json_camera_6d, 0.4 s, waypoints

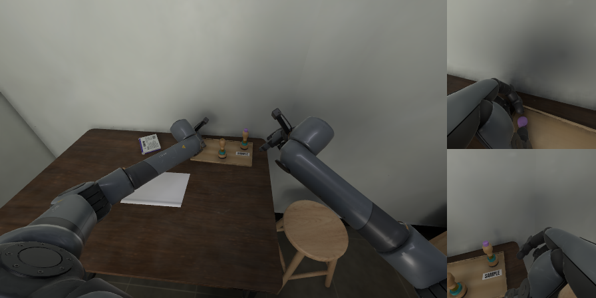R 153 -18 630, -53 37 77, 62 -45 64, 33, tips 17 12 124, 27 80 125, 6 44 75, -13 40 66. L -103 -30 864, 45 50 74, 55 49 -67, 11, tips 18 -27 107, 26 -65 109, 6 -44 75, -13 -40 66. Base. Head 21 41. Camera 552, 0 -75 -66
{"right": {"position": [0.153, -0.018, 0.630], "rotation": [-0.583, -0.812, -0.007, 0.619, -0.450, 0.643], "gripper": 0.033, "thumb": [0.017, 0.012, 0.124], "index": [0.027, 0.080, 0.125], "middle": [0.006, 0.044, 0.075], "ring": [-0.013, 0.040, 0.066]}, "left": {"position": [-0.103, -0.030, 0.864], "rotation": [0.702, -0.711, 0.052, 0.549, 0.493, -0.675], "gripper": 0.011, "thumb": [0.018, -0.027, 0.107], "index": [0.026, -0.065, 0.109], "middle": [0.006, -0.044, 0.075], "ring": [-0.013, -0.040, 0.066]}, "base": [0.000, 0.000, 0.000], "head": [0.360, 0.722]}

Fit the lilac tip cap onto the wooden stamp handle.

{"right": {"position": [0.152, -0.018, 0.631], "rotation": [-0.583, -0.813, -0.009, 0.617, -0.449, 0.647], "gripper": 0.034, "thumb": [0.017, 0.012, 0.124], "index": [0.027, 0.081, 0.125], "middle": [0.006, 0.044, 0.074], "ring": [-0.013, 0.040, 0.066]}, "left": {"position": [-0.103, -0.028, 0.865], "rotation": [0.702, -0.710, 0.054, 0.548, 0.490, -0.677], "gripper": 0.003, "thumb": [0.018, -0.031, 0.108], "index": [0.024, -0.058, 0.109], "middle": [0.006, -0.044, 0.075], "ring": [-0.013, -0.040, 0.066]}, "base": [0.000, 0.000, 0.000], "head": [0.362, 0.720]}
